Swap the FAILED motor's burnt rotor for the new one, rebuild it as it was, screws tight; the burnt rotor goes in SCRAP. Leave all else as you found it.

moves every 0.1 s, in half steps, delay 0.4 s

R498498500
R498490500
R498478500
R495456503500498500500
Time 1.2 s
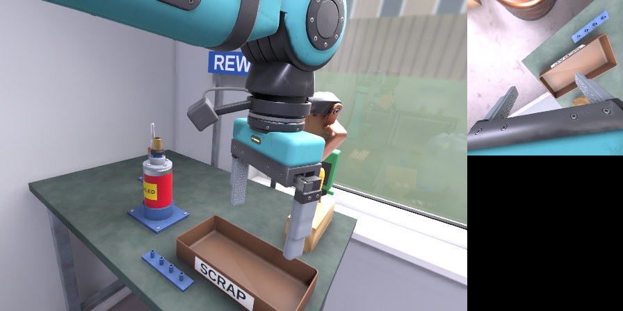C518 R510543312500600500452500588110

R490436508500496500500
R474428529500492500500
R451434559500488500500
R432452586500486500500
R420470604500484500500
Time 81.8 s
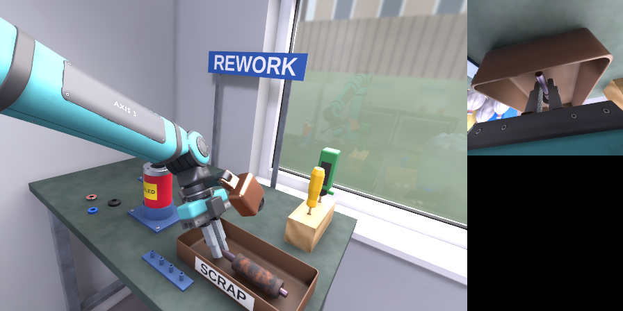C518 R500590351540586468562500578014

R500486498502500502500
R500470498
R500434498502496502500
R500400500501492504500
R494374507500480508500
R487364516500468512500
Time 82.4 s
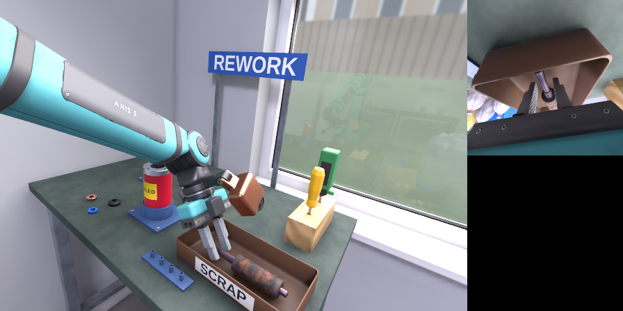C518 R500590351540586468562500578029

R474370536499456516500
R460382557498452518500
R447406581498450518500
R435430599498450518503
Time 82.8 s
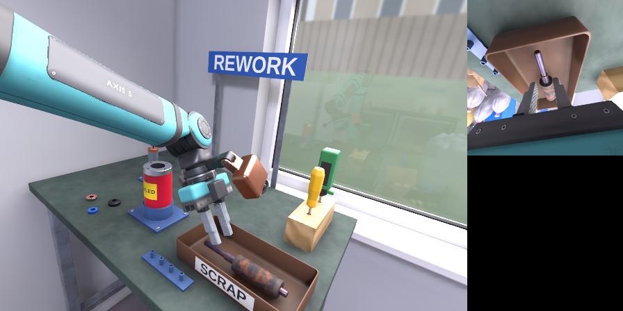C518 R500578351539587470559501581029

R425452609498450518500
R420464614498450520500
R419470616498450520500
R419470618498450520500
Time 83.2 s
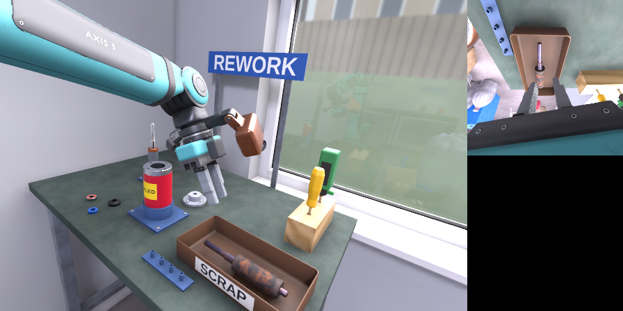C518 R495559359538590478538507592029

R419472618498450518500
R417472618498452518500
R417472618498452518500
R417472618500452520500
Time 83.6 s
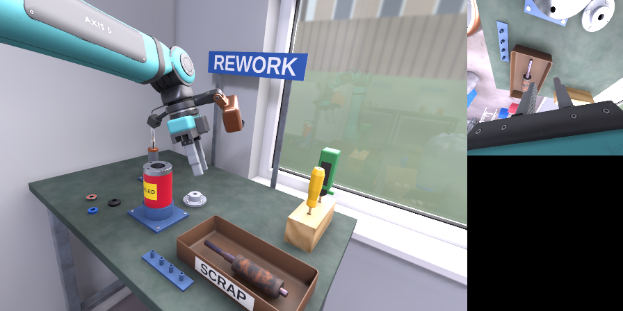C518 R483552376533593486511511599032

R417474618500450520500
R417472618500450520500
R415472617498450520500
R415472617498450518500
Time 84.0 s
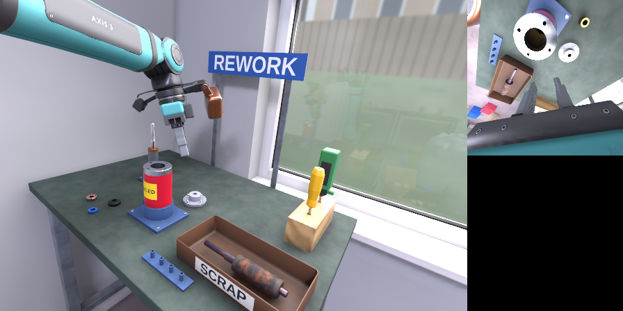C518 R470548395527596493483512598032

R415472615498450518500
R417472616498452520500
R418472614498452520500
R420474610498454520500
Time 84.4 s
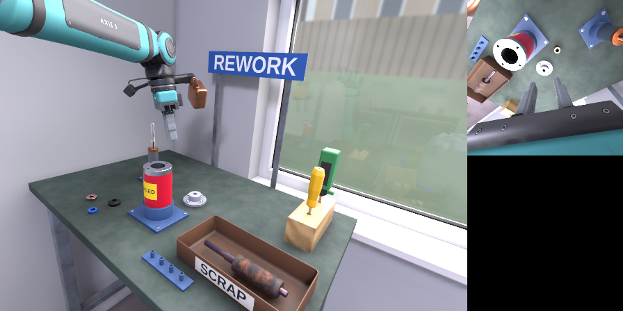C518 R457544413518598498457510589032

R432478592499460516500
R450482567500470512500
R468488538500482508500
R484492517
